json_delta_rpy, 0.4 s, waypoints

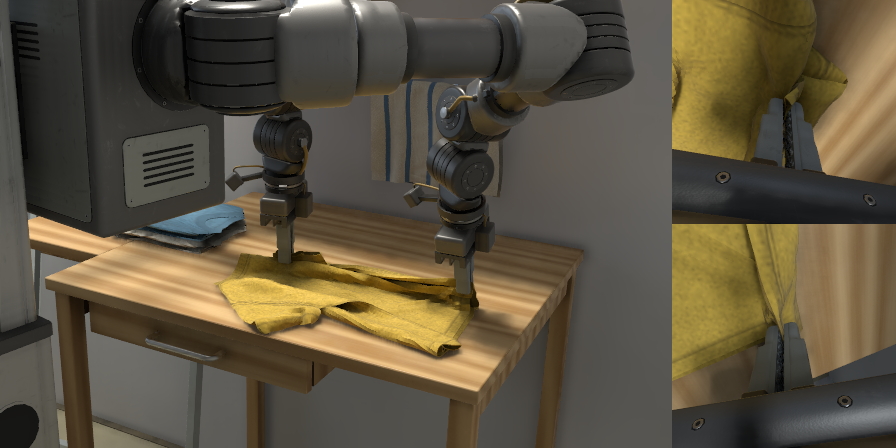R 546 -273 50, 31 6 -95, 94 17 31, 3. L 493 43 35, 9 3 -100, 93 36 10, 5. Base. Camera -528 -834 524, 76 57 -31, 61 -79 3

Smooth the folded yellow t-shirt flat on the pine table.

{"right": {"position": {"x": 0.0, "y": -0.1, "z": 0.0}, "rotation": {"roll": 0.0, "pitch": -0.1, "yaw": 0.0}, "grip": 0.00}, "left": {"position": {"x": 19.5, "y": 5.7, "z": -14.9}, "rotation": {"roll": -1.8, "pitch": 4.3, "yaw": -0.2}, "grip": 0.06}, "base": {"forward": 0.1, "left": 0.0, "turn_left": 0.0}}
